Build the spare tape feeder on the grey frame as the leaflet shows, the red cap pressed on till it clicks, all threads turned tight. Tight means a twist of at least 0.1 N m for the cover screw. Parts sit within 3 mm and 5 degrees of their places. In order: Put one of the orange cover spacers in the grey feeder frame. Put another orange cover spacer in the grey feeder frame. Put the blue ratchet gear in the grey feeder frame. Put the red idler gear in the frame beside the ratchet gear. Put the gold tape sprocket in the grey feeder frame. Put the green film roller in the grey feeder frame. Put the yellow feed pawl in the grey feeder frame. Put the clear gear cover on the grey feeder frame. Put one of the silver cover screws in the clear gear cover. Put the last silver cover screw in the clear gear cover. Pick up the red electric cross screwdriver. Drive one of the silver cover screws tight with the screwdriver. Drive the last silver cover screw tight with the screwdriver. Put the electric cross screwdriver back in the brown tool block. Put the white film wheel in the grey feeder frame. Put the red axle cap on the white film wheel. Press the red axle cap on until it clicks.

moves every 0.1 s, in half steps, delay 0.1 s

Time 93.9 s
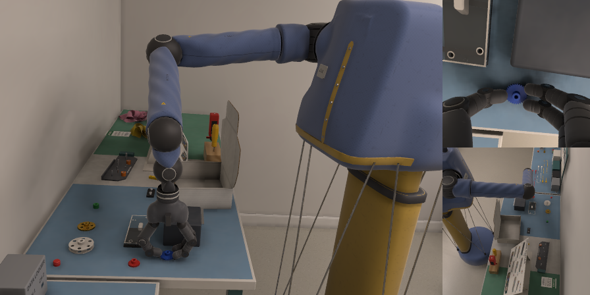C518 R471666493503600501599497516027t500473659i515523660m485523660e454536589

R476424504e493448512
R464416519500498500500e490430525
R458420537e489410538
R451436561500496500500e489418556
R449452578e490444575
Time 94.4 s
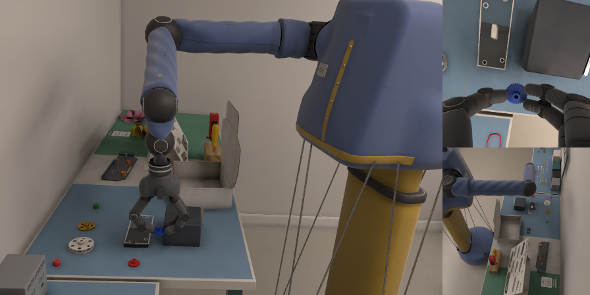C518 R463648497503600500599497517027t500473659i515523660m485523660e451520595

R450470589502496500500
R451484594502494500500
R448486597500494500500
R454496598500494500500
R458502599500492500500e503490586
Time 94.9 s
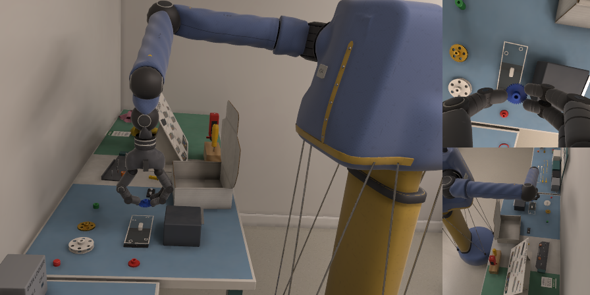C518 R450640521503600500598497521027t500473659i515523660m485523660e449510618

R458502599502492501500
R459502601502492501500
R461504600500490500500
R461506602500490500500e514514598
R463506602500490500500
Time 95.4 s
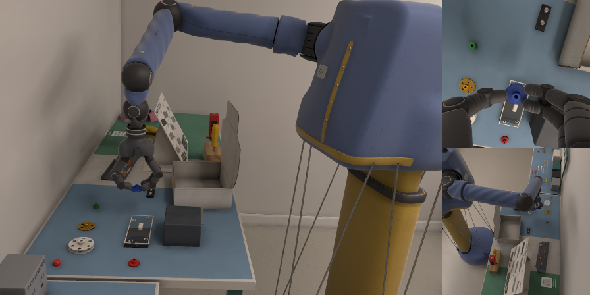C518 R438641548502600500596498529027t500473659i515523660m485523660e451508642

R466506603500488502500
R464506604500488502500
R465508601500488502500t500504498i500497500e523498575
R463508602500486502500e524498574
R461508602500486502500e526500572
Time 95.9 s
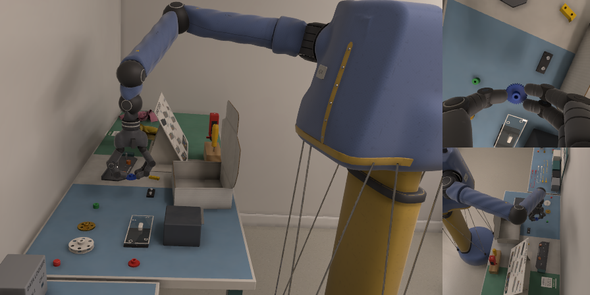C518 R428644575502600500592499538027t500473659i515523660m485523660e456509665

R461508600500486500500e527500568
R459508601500484500500e528500563
R458508599500484502500e527504559
R456512599500484502500e526504555
R456512595500482502500e524502548
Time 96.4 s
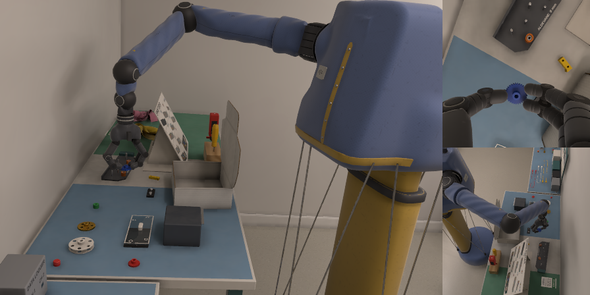C518 R417647602501600500586499551027t500474659i515523661m485523660e464508683

R458516597500482502500e524516546
R456514597500482502500e523520544
R456514597500480502500e523520542
R459520594500480502500e522538540
R470522578500484502500e518542533
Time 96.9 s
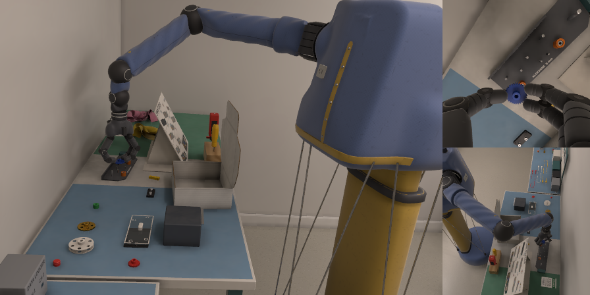C518 R405652628500600499576500565027t500474659i515523661m485523660e470511695

R478524561501488504500e512526522
R488524536501492504500
R497522513500496502500
R502518500
R501508498
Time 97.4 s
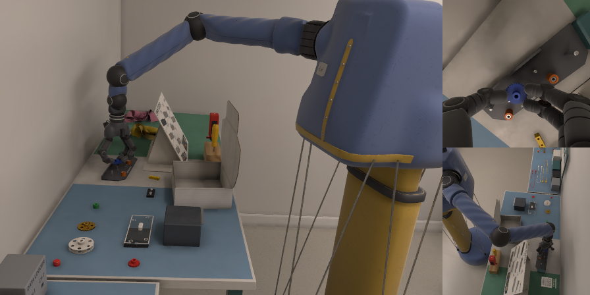C518 R400660642499600499569501573027t500474659i515523661m485523660e473517700

R502504500
hold
hold
hold
hold
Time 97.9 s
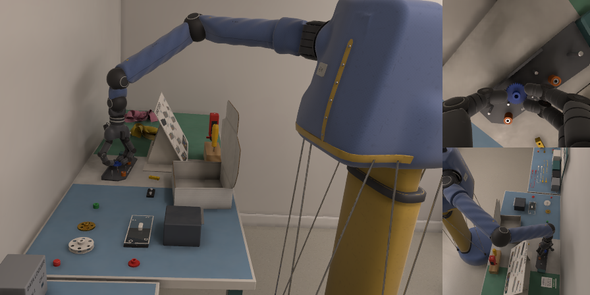C518 R399661643499600499569501573027t500474659i515523661m485523660e473518700

hold
R503494497
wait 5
Ri500496498
hold
hold
hold
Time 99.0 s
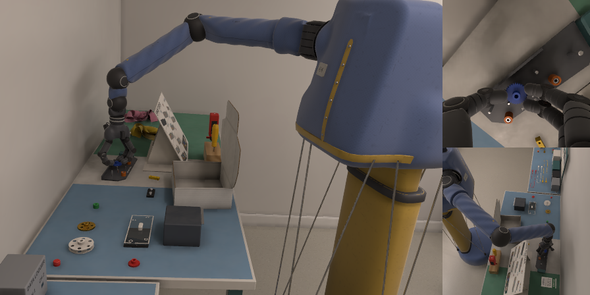C518 R399661642499600499569501573027t500474659i515523661m485523660e473518700

R502502500
R504506499
R504506501
R502504501
R502502500
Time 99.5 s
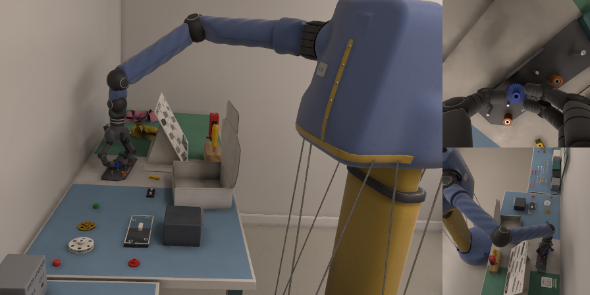C518 R400662643499600499569501573027t500474659i515523661m485523660e473519700

hold
R503498497
hold
R502496500
R502496500
hold
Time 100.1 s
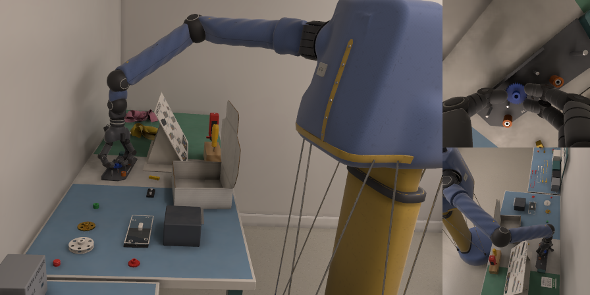C518 R400663643499600499569501573027t500474659i515523661m485523660e473519700

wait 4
R504498499
hold
R503498497
hold
R505496497
R506498499
R504498499
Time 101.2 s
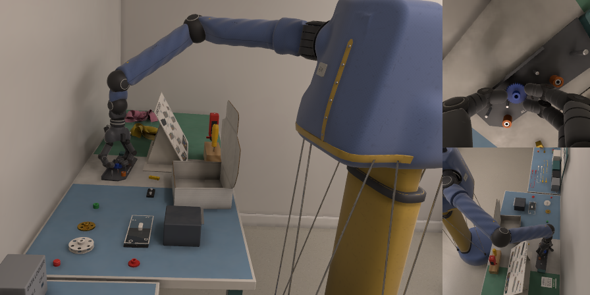C518 R400663643499600499569502573027t500473659i515523661m485523660e473519700

R502498501
hold
R500496500
R500496498
hold
R501496498
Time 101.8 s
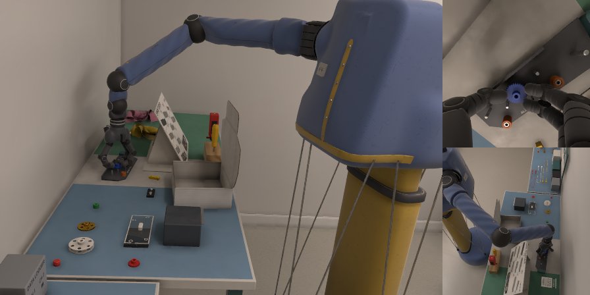C518 R400664643499600499569501573027t500473659i515523661m485523660e473519700

R501498496
R503498495
hold
R504496499
hold
R502496500
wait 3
R502500500
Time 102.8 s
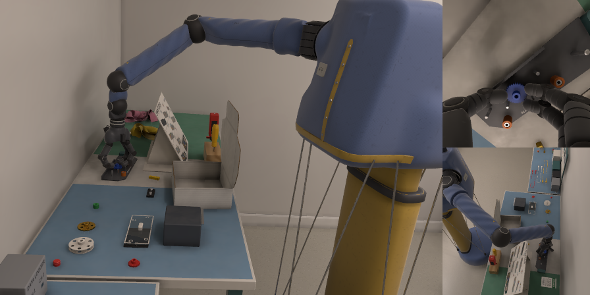C518 R400664643499600499569501573027t500474659i515523661m485523660e473519700

R504502499
R504502499
hold
hold
hold
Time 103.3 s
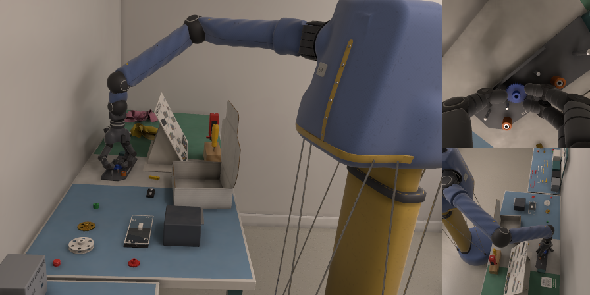C518 R400665643499600499569501573027t500473659i515523661m485523660e473520700

hold
Rt500503499i500497498m500499500
Rt500501500i500499500
Rt500499500i500501500m500501500
Rt500498500i500502500m500502500
Rt500496500i500504500m500504500
Rt500498500i500503500
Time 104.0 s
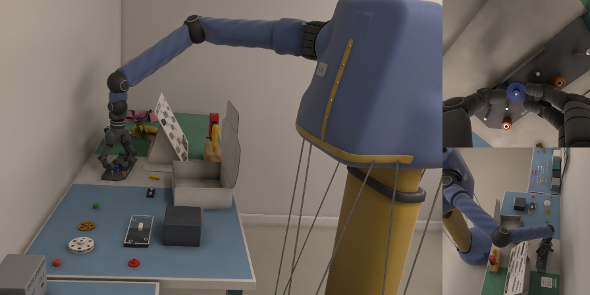C518 R400665643499600499569501573029t500472659i515525661m485524660e473520700

hold
Rm500502500
R502496500
R502490500
R503480497t500502500i500499499
R504468493500500502500t500504499i500497498m500498499
R507458486501500504500t500505498i500496498m500496499
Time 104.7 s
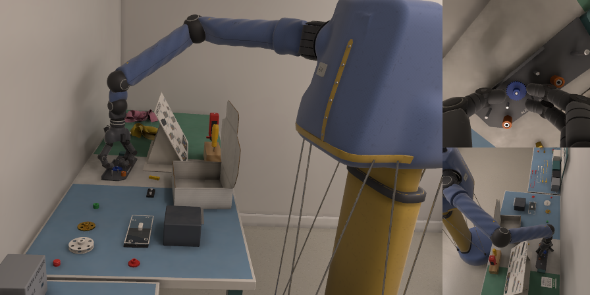C518 R400663643499600499569501573033t500471659i515527661m485527660e473519700

R514456464501500512500t500501500i500499500m500499500
R524462440501500520500t500501500i500499500m500499500
R533470416500500527500t500499501i500501501m500500501
R537478400500500533500e497500497
R539486391498500535500e493504489
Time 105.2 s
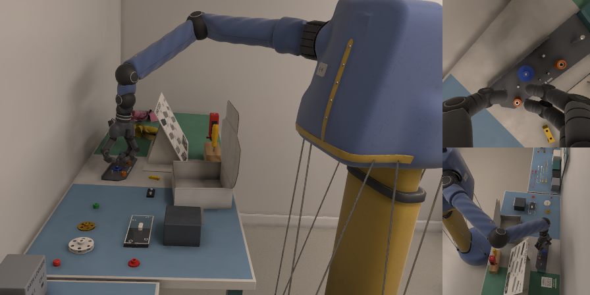C518 R404654631486599500568510572027t500474658i515524660m485525660e476516704

R541490391495500536500e490514484
R541492391490500535500e488522484
R542500395488498534500e489530480
R537494392485498532500
R540502393486498528500
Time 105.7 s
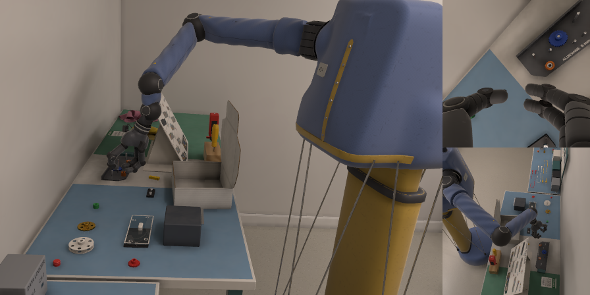C518 R413652600453588494560537571028t500474659i515525660m485525660e471520697

R539498390485496522500
R537500392487496514500e472530453
R537500392487496505500e472524443
R535498391487496499500e471520439
R538500394489496497500e471520439
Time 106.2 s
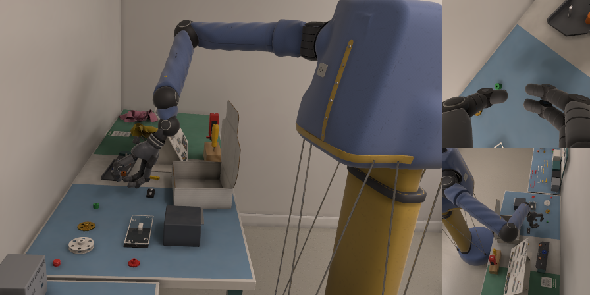C518 R422652572442580483553553567028t500474659i515525660m485525660e463527681

R536498394489496497500e474520434
R535498392488496495500e477522432
R535498392490496492500e478520427
R535498392495498487500e473512414
R535498390500498482500e471504400
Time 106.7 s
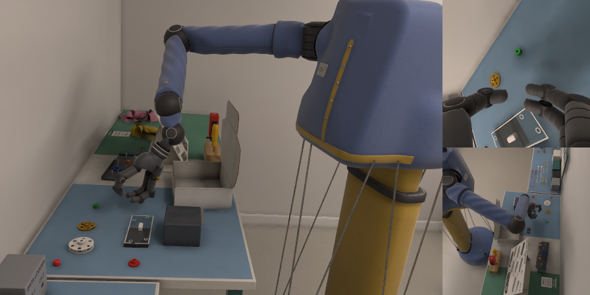C518 R430652547446580475553556563028t500474659i515525660m485525660e457531665

R533496391504498474500e475496389
R535496391509498469500e477494382
R535496392514498466500e483496370
R533498393516500465500e489498363
R533502391519500467500e496498351
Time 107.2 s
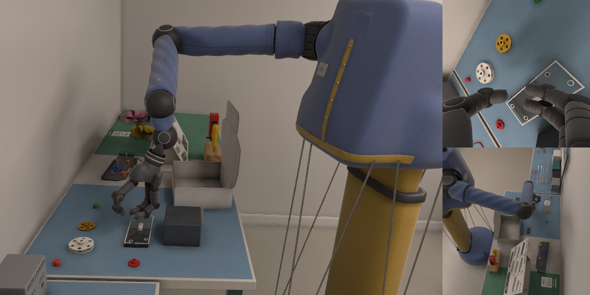C518 R439653518467592478564539567028t500474659i515525660m485525660e450530634

R535506390521500468500
R535508392521500470500
R533512399522502472500
R528516415518502479500
R523518435515500484500e530506388
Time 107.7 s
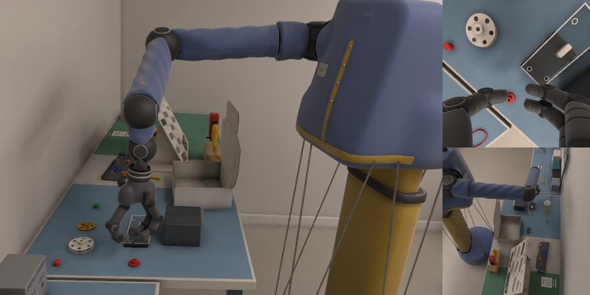C518 R448656488497600497571504570028t500474659i515525660m485525660e454533588

R514516466508500492500e520492423
R506510484e510488458
R501504498500500500500e504492483
R502500500e502502491
hold
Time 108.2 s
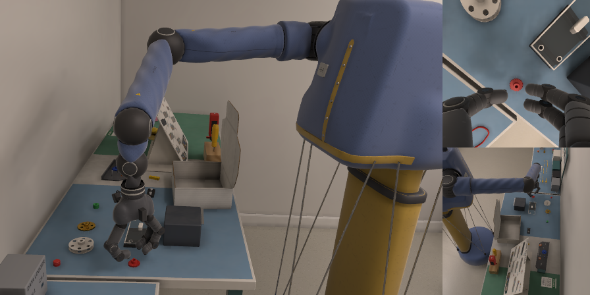C518 R450660482503600503571496570028t500474659i515525660m485525660e456530577

hold
hold
hold
R502498501
hold
hold
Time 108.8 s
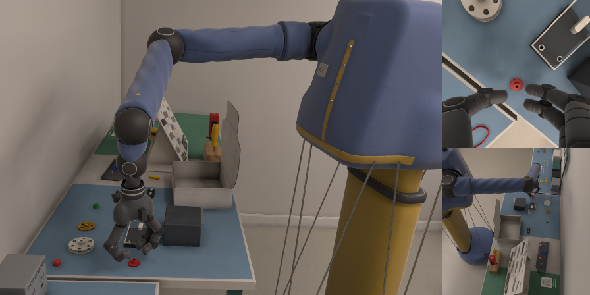C518 R450660482503600502571496570028t500474659i515525660m485525660e456531578

hold
R502504500
R500512502
R499520504
R497524505
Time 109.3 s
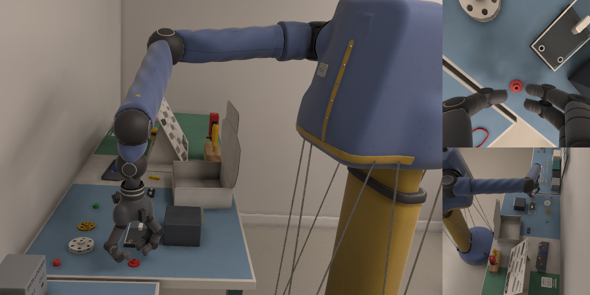C518 R450661482503600502571496570028t500474659i515525660m485525660e456532578

R497526503500500502500
R500524500
R504518499
R504512499
hold
